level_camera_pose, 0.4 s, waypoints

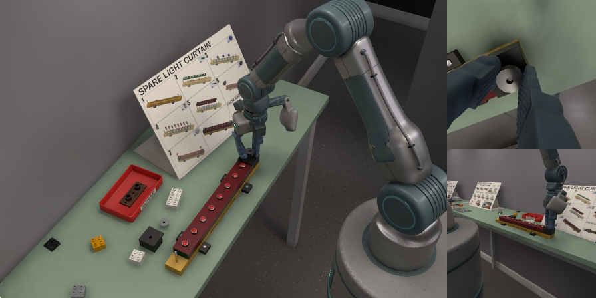R 86 1209 1182, 1 100 1, 94 -1 34, 24. Base. Camera 1276, 0 71 70, 100 0 0
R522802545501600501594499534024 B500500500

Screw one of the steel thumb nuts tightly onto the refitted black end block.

R522802544500600500600500503000 B501500500
